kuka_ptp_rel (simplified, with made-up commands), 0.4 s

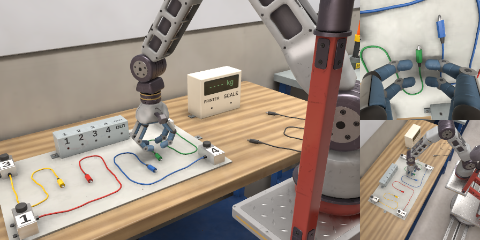R joints -27 31 115 0 34 -57, 712 225 915, 0 0 -100, 10 99 0, 21, tips 18 -20 130, 18 17 130, -18 17 130, -18 -17 130. Torso joints 434. Camera -97 641 1398, 78 -49 -40, -54 -84 -3

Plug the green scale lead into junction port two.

PTP_REL {A1 0.08, A2 2.96, A3 0.17, A4 -0.01, A5 -3.07, A6 -0.56}
GRIP(22.8)
SET_index({index_x 0.0, index_y 3.1, index_z 1.1})
SET_middle({middle_x 0.0, middle_y 3.1, middle_z 1.1})
SET_ring({ring_x 0.0, ring_y -3.1, ring_z 1.1})
